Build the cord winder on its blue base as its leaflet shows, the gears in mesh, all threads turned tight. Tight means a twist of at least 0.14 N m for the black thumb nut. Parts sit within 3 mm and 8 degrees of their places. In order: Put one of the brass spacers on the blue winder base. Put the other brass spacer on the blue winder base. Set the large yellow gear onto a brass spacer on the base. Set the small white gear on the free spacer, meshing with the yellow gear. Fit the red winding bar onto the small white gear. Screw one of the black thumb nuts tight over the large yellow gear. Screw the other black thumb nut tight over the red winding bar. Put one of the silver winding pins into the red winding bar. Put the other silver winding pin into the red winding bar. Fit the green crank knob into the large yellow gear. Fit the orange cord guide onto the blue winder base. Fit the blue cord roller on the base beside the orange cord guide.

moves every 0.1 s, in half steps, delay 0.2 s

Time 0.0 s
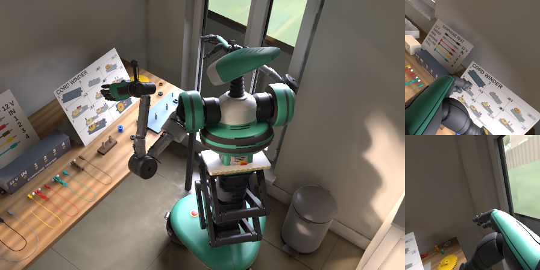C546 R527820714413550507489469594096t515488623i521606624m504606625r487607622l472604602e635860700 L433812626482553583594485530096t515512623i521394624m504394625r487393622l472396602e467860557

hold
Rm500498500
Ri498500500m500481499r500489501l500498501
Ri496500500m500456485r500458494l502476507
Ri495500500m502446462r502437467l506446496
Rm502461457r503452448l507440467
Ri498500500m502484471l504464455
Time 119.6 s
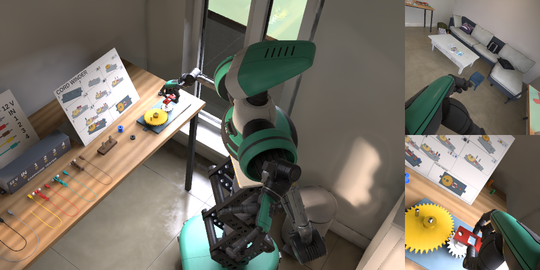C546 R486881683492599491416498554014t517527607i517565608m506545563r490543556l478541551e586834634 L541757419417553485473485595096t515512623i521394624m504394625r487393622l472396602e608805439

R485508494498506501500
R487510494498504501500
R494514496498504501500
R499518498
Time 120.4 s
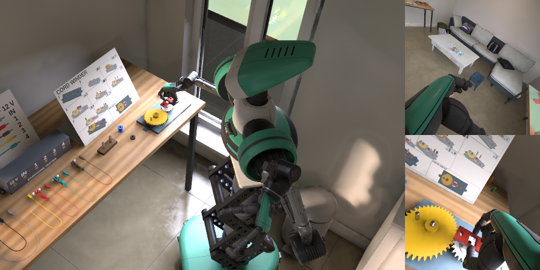C546 R483886681491599489418499558014t517527607i517565608m506545563r490543556l478541551e583837632 L541757419417553485473485595096t515512623i521394624m504394625r487393622l472396602e608805439

hold
hold
hold
R500502500
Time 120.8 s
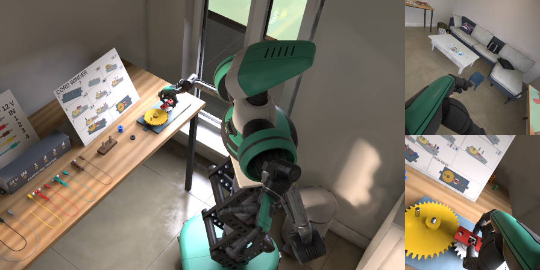C546 R483888681491599489418499558014t517527607i517565608m506545563r490543556l478541551e583837632 L541757419417553485473485595096t515512623i521394624m504394625r487393622l472396602e608805439

R501506502502498499500
R501510502
R501512502
R500512500
R500512500
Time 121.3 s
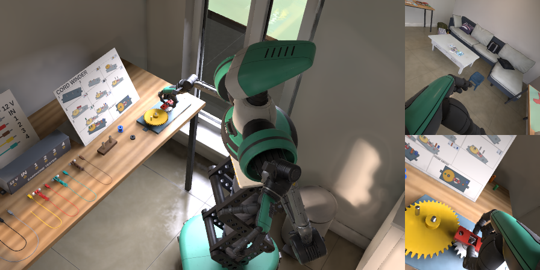C546 R484890682491599490418498557014t517527607i517565608m506545563r490543556l478541551e583837632 L541757419417553485473485595096t515512623i521394624m504394625r487393622l472396602e608805439

hold
hold
hold
Rt500504498i501494497
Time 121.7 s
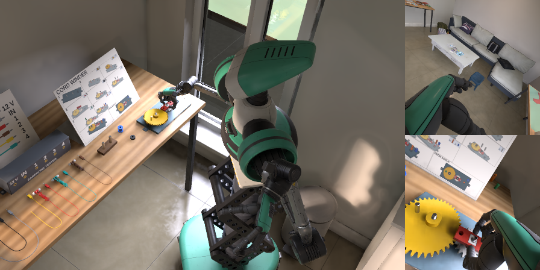C546 R484891682491599490418499557014t517527607i517565608m506545563r490543556l478541551e582837631 L541757419417553485473485595096t515512623i521394624m504394625r487393622l472396602e608805439

Rt500501499i500498499
Rt500499500i500501500
Rt500498500i500501500
Rt500497500i500502500
Rt500497500i500502500
Rt499495500i499506500m500499502r500499501l500499501
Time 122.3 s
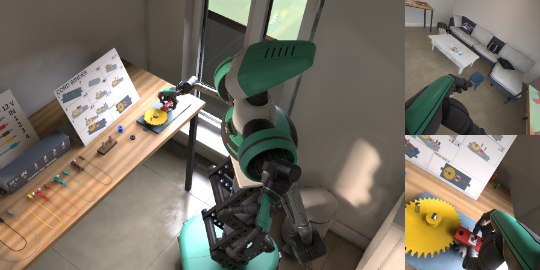C546 R484892682491599490418498557016t517525607i517567608m506545563r490543556l478541551e582837631 L541757419417553485473485595096t515512623i521394624m504394625r487393622l472396602e608805439

Rt499491501i499511499m500499505r500499502l500499504
Rt499491502i498510501m500498507r500498506l500499503
Rm500499507r500499504l501499506
Rt500498501m500500506r500497504
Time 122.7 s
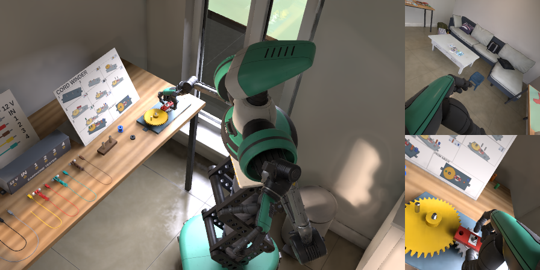C546 R484892682491599490418498557028t516517607i516576608m506544567r490542558l478540554e582837631 L541757419417553485473485595096t515512623i521394624m504394625r487393622l472396602e608805439

Rr500498503l501499504
R500498500r500499503
R500488500l500500501
R500478500
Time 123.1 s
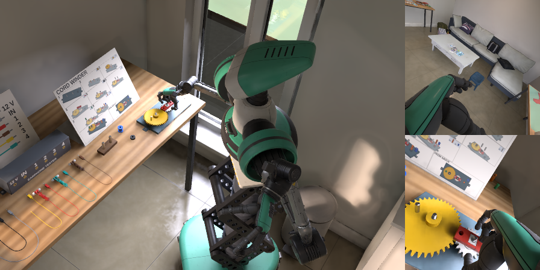C546 R484892682491599490418498557033t516514609i515580609m506543574r490539563l479539559e582837631 L541757419417553485473485595096t515512623i521394624m504394625r487393622l472396602e608805439

R500466500r500501501
R500458500r500501501
R500446500r500501501
R500442500
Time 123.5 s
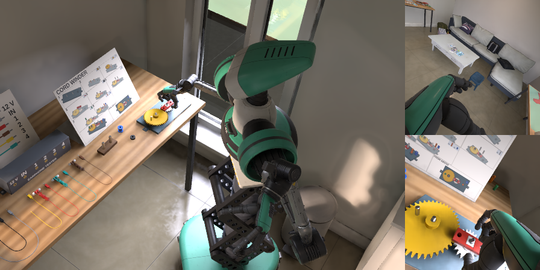C546 R484887682491599490418498557033t516514609i515580609m506544574r490540565l479539560e583836632 L541757419417553485473485595096t515512623i521394624m504394625r487393622l472396602e608805439

R500448500
R498462501
R498480501
R498492501
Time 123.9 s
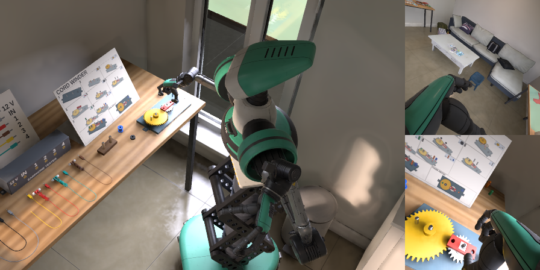C546 R484876682491599490418498557033t516514609i515580609m506544574r490540566l479539560e584835634 L541757419417553485473485595096t515512623i521394624m504394625r487393622l472396602e608805439

hold
hold
Rt500500501i500501502m500500501
Rt501496507i501507509m500501512
Rt501488513i502516514m499509532
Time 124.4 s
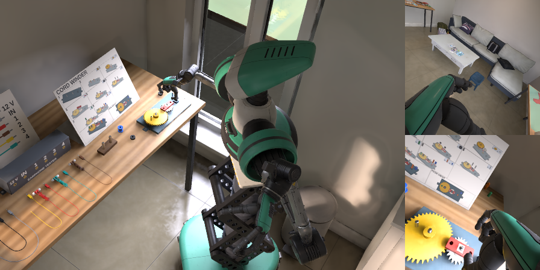C546 R483875682491599490418499557033t516514609i515580610m506544574r490540566l479539560e584835635 L541757419417553485473485595096t515512623i521394624m504394625r487393622l472396602e608805439

Rt498480513i506522511m499538546
Rt499480506i505513505m501559535
Rt500489501i506504501m501543517
Rt500494499i503502500m501524501
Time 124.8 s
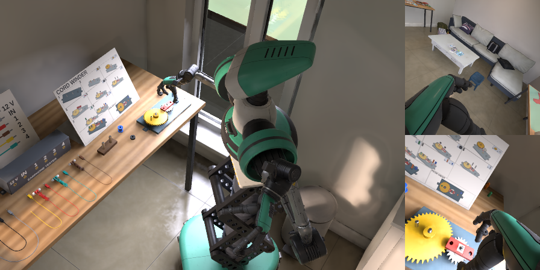C546 R483875682491599490418499557091t515491624i521603625m506591626r490540566l479539560e584835635 L541757419417553485473485595096t515512623i521394624m504394625r487393622l472396602e608805439

Rm500510499
hold
R502494499t500506501i501493501m500493500
R502484499t500512501i501488500m500488500
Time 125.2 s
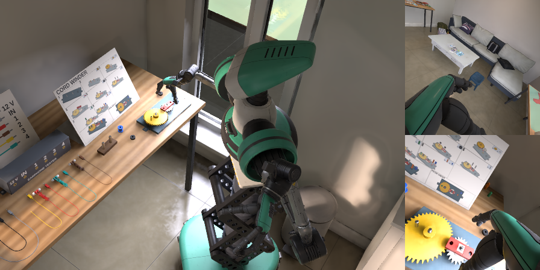C546 R483875682491599490418499557096t515488623i523604625m506605625r490540566l479539560e584835635 L541757419417553485473485595096t515512623i521394624m504394625r487393622l472396602e608805439

R496468495503498501500t500515501i500491500m500488500
R489452487506492504500t500513500i500495498m500488500
R477454470513482508500t500513500i500493499m500488500
R462468449521470512500t500513500i500489500m500488500
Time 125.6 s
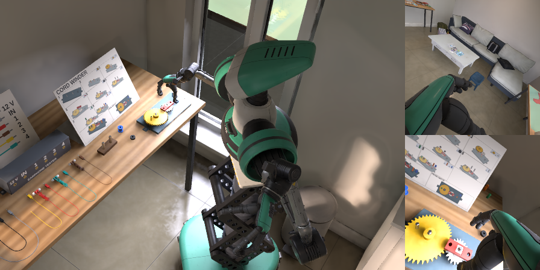C546 R483869681490599492417496555073t515504624i524592626m506590625r490540566l479539560e584835635 L541757419417553485473485595096t515512623i521394624m504394625r487393622l472396602e608805439

R449486430525460513500t500512500i500487500m500488500
R440498421527452510500t500509500i500488500m500495500
R434506417523448507500t500502500i500495500m500495500
R431510413520446502500t500502500i500496500
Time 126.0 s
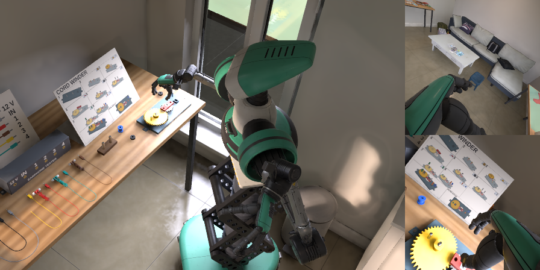C546 R472865666482598506405481526042t515519624i524576625m506576625r490540566l479539560e586834636 L541757418417553485473485595096t515512623i521394624m504394625r487393622l472396602e608805439

R428510412513446496500i500499500
R426510411509444491500t500501500i500498500
R427512413503444484500t500502500m500498500
R427516415497446478500t500501500m501500500
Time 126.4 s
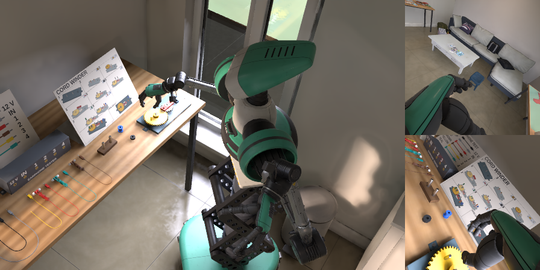C546 R461867651482598509402483492039t515520624i524574625m506573625r490540566l479539560e577832645 L541757419416553485473485595096t515512623i521394624m504394625r487393622l472396602e608805439

R435534425492452477500
R448562439490460478500m500501500
R465582459490472482500e429508494
R480582479
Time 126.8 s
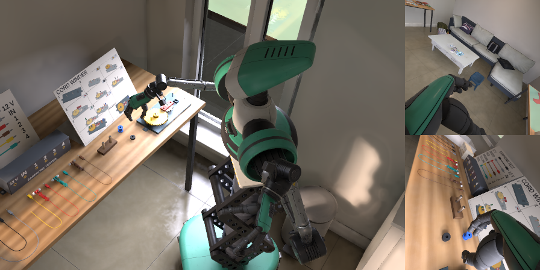C546 R449875635496600503408497460037t515521624i524573625m507573625r490540566l479539560e557828654 L541757419417553485473485595096t515512623i521394624m504394625r487393622l472396602e608805439

R493568492497496497500
R499546498
R502526499
hold
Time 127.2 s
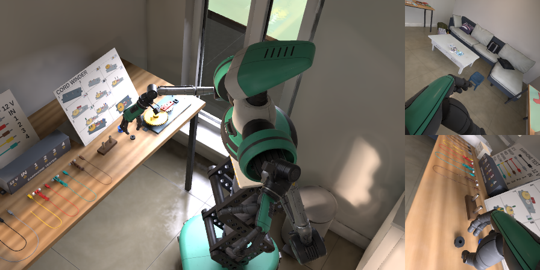C546 R447889633500600500411500454037t515521624i524573625m506573625r490540566l479539560e551831651 L541757419417553485473485595096t515512623i521394624m504394625r487393622l472396602e608805439

R500502500
hold
hold
R500506494
R498512488
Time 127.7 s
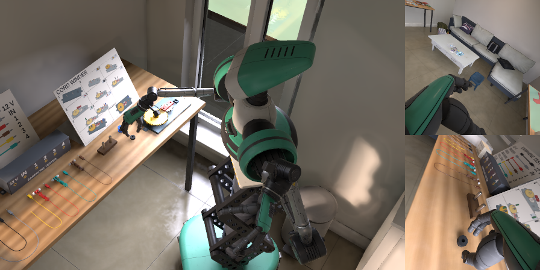C546 R447890633500600500411500454037t515521624i524573625m506573625r490540566l479539560e551832651 L541757419417553485473485595096t515512623i521394624m504394625r487393622l472396602e608805439

R499520485
R499522490
R501524496
R500520500
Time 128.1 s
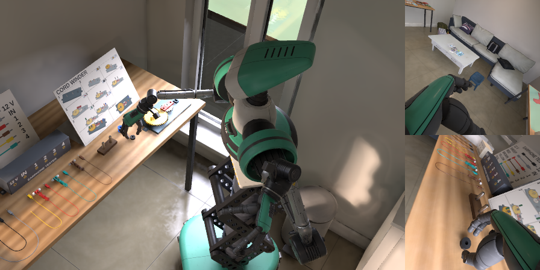C546 R447894630500600500411500454037t515521624i524573625m506573625r490540566l479539560e550833649 L541757419417553485473485595096t515512623i521394624m504394625r487393622l472396602e608805439

hold
R500504500
hold
hold
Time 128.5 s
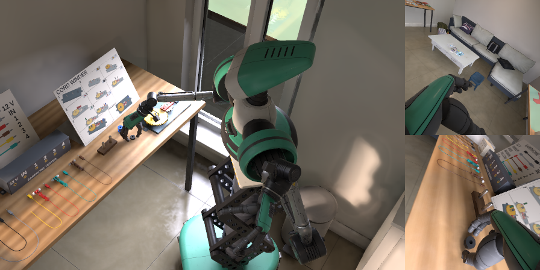C546 R447896630500600500411500454037t515521624i524573625m506573625r490540566l479539560e550833648 L541757419417553485473485595096t515512623i521394624m504394625r487393622l472396602e608805439

Rt500505500i500495500m500495500
hold
Rt500505500i500495500m500495500
Rt500504500i500495500m500495500
Rt500504500i500495500m500495500
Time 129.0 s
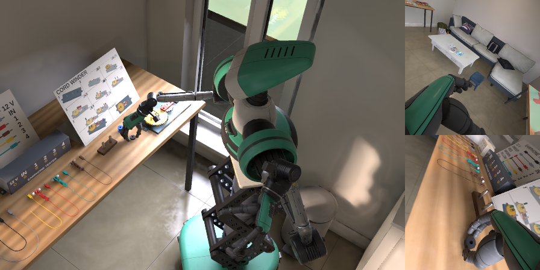C546 R447896630500600500411500454028t515526624i524568625m506568625r490540566l479539560e550833648 L541757419417553485473485595096t515512623i521394624m504394625r487393622l472396602e608805439

Rt500504500i500495500m500495500
Rt500502500i500495500m500495500
Ri500499500m500499500
Rt500508498i499497499m500497498r500500499l500500499
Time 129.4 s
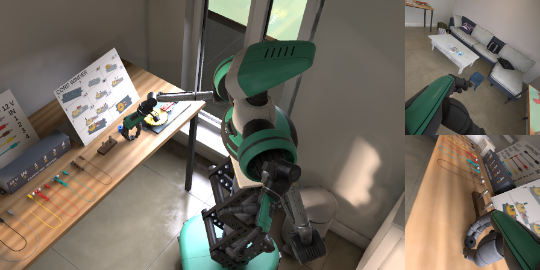C546 R447896630500600500411500454020t515528625i524563626m506564626r490540566l479539560e550833648 L541757419417553485473485595096t515512623i521394624m504394625r487393622l472396602e608805439

Rt501516496i499495498m500494497r500500497l500500497
Rt502518494i499492497m500492496l501500497
Rr500500497
Rt501515496i499493498r500500497l501501498
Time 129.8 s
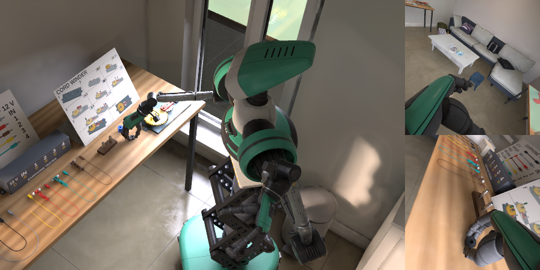C546 R447896630500600500411500454017t515530624i524562625m507563625r490540563l479539557e550833648 L541757419417553485473485595096t515512623i521394624m504394625r487393622l472396602e608805439

Rt501512497i499495499m499493498l501500498
Rr500500497l500500498
Rl500500498
Ri499494498r500501497l500500498
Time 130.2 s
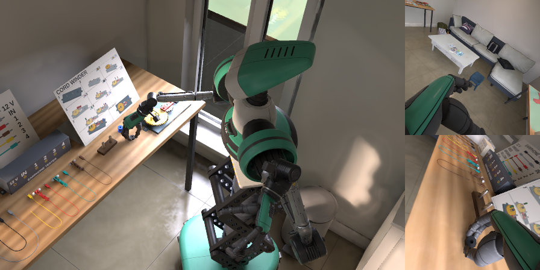C546 R447896630500600500411500454018t515530624i524562625m506564625r491540560l479540555e550833648 L541757419417553485473485595096t515512623i521394624m504394625r487393622l472396602e608805439

hold
Rl500501498
R500498500r499501499
R500490500
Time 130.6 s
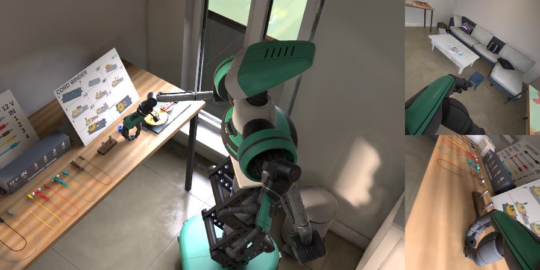C546 R447896630500600500411500454018t515530624i524561625m506563626r491541557l479540552e550833648 L541757419417553485473485595096t515512623i521394624m504394625r487393622l472396602e608805439

R501482502
R504478501500496500500r500501499l500501499
R513474500501492502500
R530468503504484505500
